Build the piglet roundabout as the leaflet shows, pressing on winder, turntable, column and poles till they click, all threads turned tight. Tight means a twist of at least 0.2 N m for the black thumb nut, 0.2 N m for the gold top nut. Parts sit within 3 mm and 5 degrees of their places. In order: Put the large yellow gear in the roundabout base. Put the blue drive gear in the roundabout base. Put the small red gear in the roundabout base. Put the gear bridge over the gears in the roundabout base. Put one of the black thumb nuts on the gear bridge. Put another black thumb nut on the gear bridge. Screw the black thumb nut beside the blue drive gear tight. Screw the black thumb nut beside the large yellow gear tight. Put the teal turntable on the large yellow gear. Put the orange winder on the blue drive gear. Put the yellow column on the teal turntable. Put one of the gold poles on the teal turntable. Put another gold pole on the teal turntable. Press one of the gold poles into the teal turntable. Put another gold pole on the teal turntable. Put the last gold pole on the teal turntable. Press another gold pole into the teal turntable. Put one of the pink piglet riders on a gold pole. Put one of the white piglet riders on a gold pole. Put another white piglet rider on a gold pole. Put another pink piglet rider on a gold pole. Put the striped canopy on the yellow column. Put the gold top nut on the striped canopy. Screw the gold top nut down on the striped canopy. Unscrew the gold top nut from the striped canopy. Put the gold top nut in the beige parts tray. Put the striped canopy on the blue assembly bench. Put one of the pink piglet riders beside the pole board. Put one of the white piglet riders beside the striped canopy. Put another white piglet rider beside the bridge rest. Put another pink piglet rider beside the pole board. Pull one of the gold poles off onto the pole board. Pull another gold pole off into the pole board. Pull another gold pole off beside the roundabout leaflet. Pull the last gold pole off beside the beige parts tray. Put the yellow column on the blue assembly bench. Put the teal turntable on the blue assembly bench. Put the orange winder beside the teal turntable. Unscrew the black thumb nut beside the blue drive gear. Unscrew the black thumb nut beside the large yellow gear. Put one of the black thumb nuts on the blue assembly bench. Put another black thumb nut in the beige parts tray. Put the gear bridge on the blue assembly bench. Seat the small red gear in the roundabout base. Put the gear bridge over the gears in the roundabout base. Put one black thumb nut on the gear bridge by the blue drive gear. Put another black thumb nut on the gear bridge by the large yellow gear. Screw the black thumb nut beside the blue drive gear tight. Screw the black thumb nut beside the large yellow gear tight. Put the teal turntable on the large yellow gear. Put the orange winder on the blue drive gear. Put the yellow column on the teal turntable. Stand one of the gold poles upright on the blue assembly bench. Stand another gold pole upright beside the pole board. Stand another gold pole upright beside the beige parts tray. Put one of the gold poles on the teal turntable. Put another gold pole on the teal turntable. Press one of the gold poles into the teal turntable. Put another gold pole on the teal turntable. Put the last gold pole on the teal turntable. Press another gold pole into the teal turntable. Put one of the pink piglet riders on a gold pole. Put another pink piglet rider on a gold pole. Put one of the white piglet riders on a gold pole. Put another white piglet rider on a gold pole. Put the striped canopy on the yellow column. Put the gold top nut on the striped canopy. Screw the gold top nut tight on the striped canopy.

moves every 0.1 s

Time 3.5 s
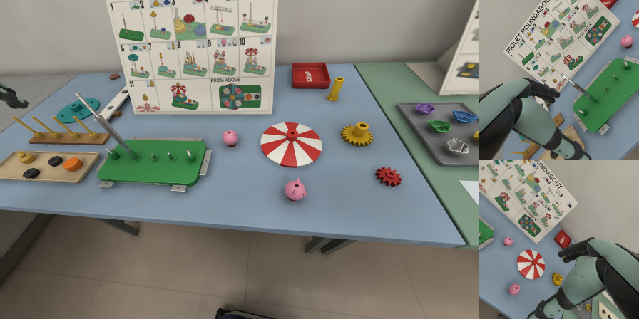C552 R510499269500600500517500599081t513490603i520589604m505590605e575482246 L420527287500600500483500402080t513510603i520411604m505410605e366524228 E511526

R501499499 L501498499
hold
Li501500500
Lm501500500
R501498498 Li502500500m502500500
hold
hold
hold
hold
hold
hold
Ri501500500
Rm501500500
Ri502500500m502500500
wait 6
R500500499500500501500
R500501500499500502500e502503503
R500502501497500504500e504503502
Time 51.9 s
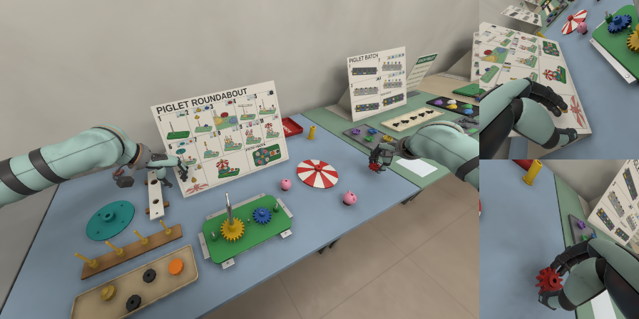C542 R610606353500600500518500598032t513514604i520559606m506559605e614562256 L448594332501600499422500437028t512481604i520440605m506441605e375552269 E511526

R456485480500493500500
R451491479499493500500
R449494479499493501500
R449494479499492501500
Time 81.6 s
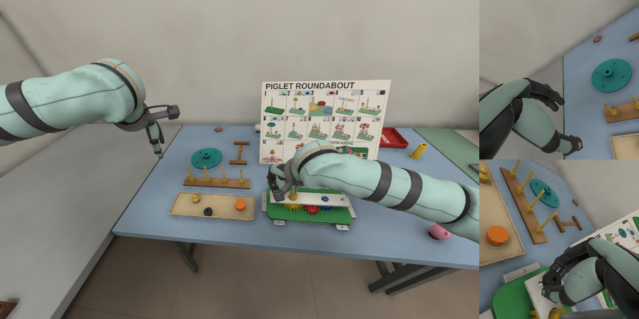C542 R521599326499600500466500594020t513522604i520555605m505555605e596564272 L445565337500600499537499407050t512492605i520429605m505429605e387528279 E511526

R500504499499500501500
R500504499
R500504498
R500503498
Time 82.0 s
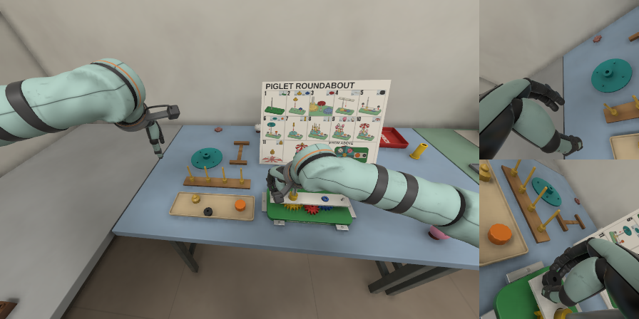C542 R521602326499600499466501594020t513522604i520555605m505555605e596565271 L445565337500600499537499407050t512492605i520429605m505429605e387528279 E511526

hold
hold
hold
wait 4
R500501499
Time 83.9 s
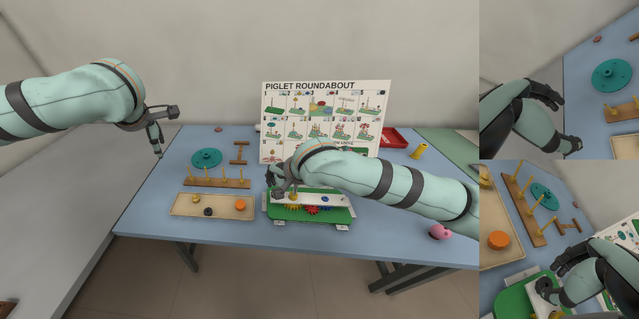C542 R519596326499600500464500593027t512519604i520558606m505559606e596563272 L445565337500600499537499407050t512492605i520429605m505429605e387528279 E511526

R474491495500486500500i500506500
R467499494500483500500t501497500
R465502494500482500500
R464503494501481500500
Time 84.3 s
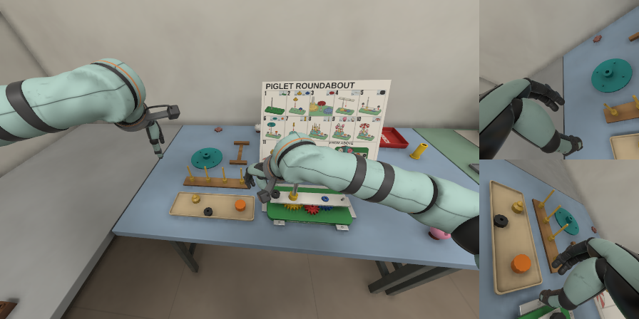C542 R504596323499600499441500581035t513516604i520563606m505563605e588563276 L445565337500600499537499407050t512492605i520429605m505429605e387528279 E511526

R465503493501481500500
R465503493500481500500
R465504493500481500500m501500500
R465504494501482501500
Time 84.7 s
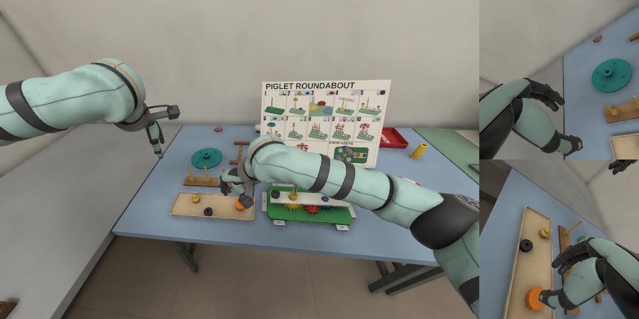C542 R488599321500600499420501560035t513516604i520563606m505563605e576566280 L445565337500600499537499407050t512492605i520429605m505429605e387528279 E511526

R465503494501482501500
R466503493501482500500
R467504493501482500500
R474508495501486501500
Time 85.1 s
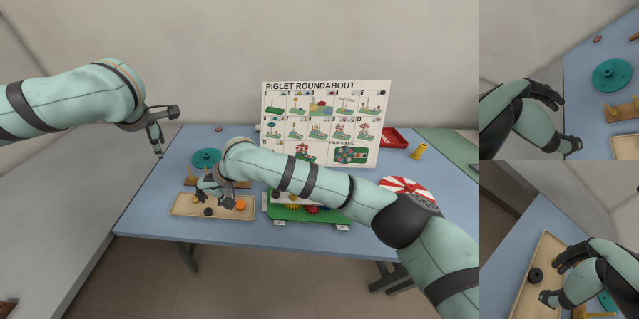C542 R473601319501600500407501536035t513516604i520564606m506563605e563568282 L445565337500600499537499407050t512492605i520429605m505429605e387528279 E511526

R482511496500491501500
R492507497500495500500
hold
hold
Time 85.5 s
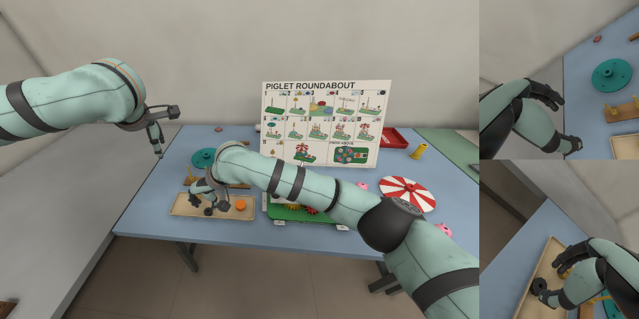C542 R470604318501600500405501530035t513516604i520564606m506563605e558570282 L445565337500600499537499407050t512492605i520429605m505429605e387528279 E511526

hold
hold
R501509499
R501519500501501501500
R501519500
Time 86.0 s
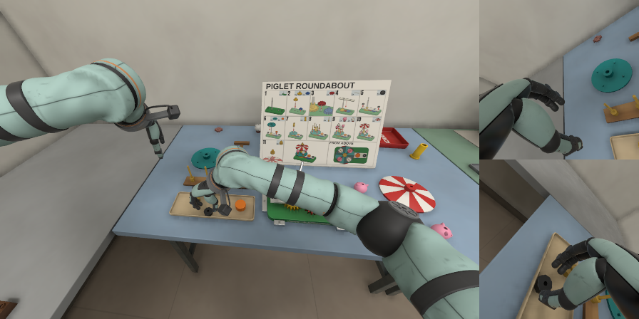C542 R470609319500600500405500531035t513516604i520564606m506563605e558573281 L445565337500600499537499407050t512492605i520429605m505429605e387528279 E511526

R501514499
R501507498
hold
hold
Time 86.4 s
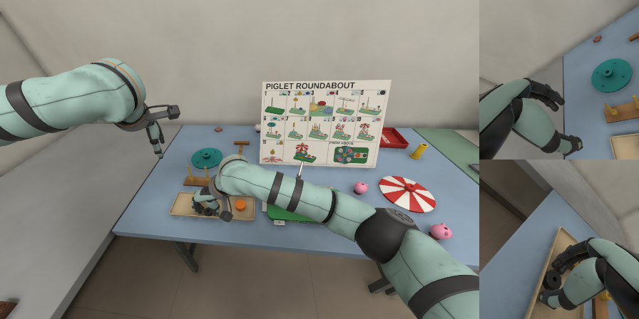C542 R470613319500600501405500531035t513516604i520564606m506563605e558575280 L445565337500600499537499407050t512492605i520429605m505429605e387528279 E511526

R500498499
Rt500503500i500496500m500497500
Rt500505500i500494500m500494500
Ri500494500
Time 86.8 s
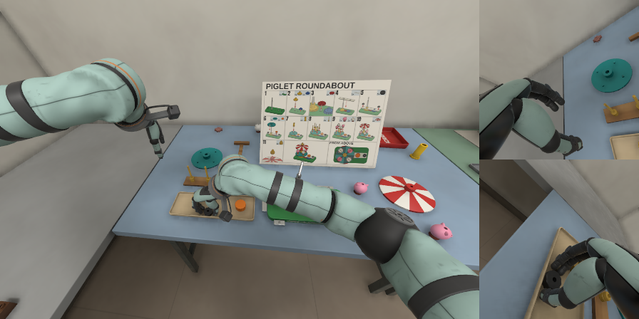C542 R470613319500600501405500531028t513519604i520559606m506559606e558575280 L445565337500600499537499407050t512492605i520429605m505429605e387528279 E511526

Rt500504500i500494500m500494500
Rt500504500i500494500m500494500
Ri500494500m500494500
Rt500499500i500493499m500500499
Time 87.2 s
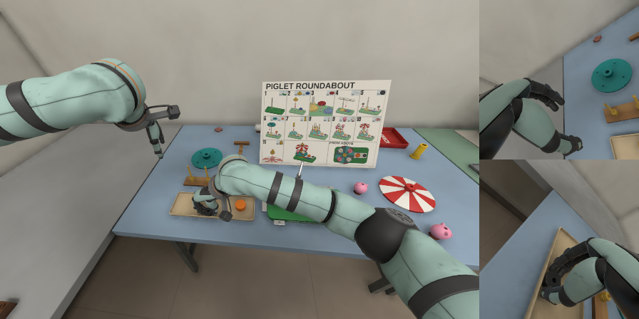C542 R470613319500600501405500531022t513520605i520554606m506555606e558575280 L445565337500600499537499407050t512492605i520429605m505429605e387528279 E511526

Rt500504499i500498499m499498499
Rt500509498i499498499m499496498
Rt501513497i499498499m499495498
R501496499t501509498m500496499
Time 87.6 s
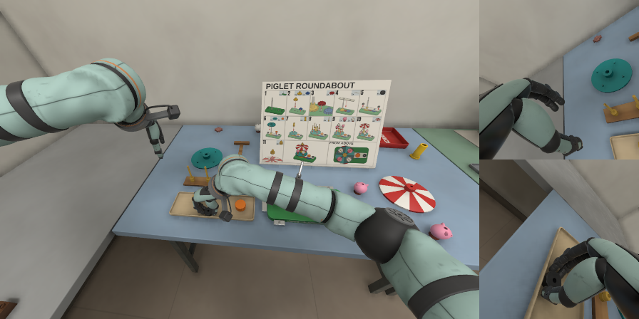C542 R470613319500600501405500531020t513521604i520553606m505554605e558575280 L445565337500600499537499407050t512492605i520429605m505429605e387528279 E511526

R501486499i500496499m500495499
R504476498
R517472495m500495498
R531473493
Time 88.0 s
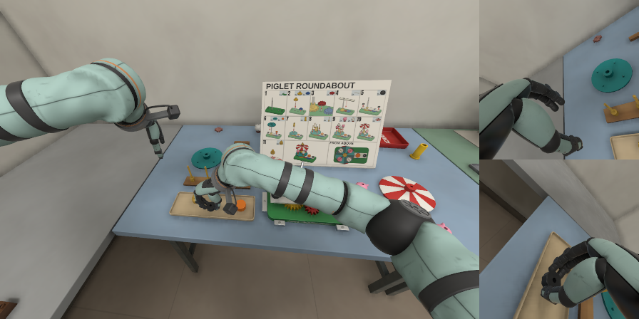C542 R475603318500600501405499531020t513521604i520553606m505554606e562571281 L445565337500600499537499407050t512492605i520429605m505429605e388528279 E511526

R535478493t500510498i499495499m500494498
R530483494499499500500t500511498m500494498
R517490496i499495498
hold
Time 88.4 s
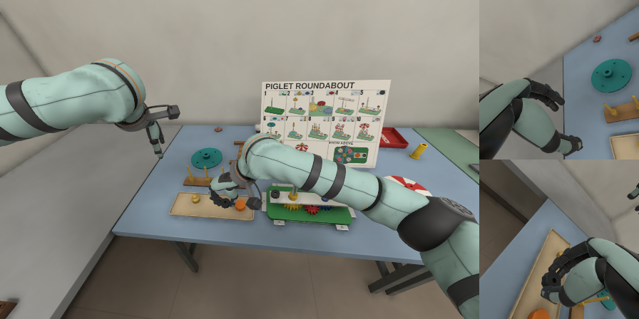C542 R485598316499600501405499531020t513521605i520553605m506554606e573568281 L445565337500600499537499407050t512492605i520429605m505429605e387528279 E511526

hold
hold
hold
hold
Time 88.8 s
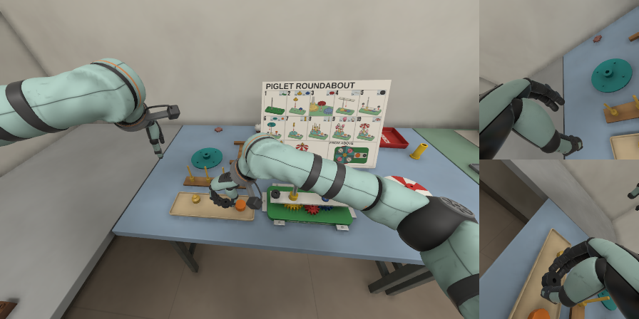C542 R485598316500600500405500530020t513521605i520553605m506554606e573568281 L445565337500600499537499407050t512492605i520429605m505429605e387528279 E511526

R502498499
hold
hold
hold
B500496500
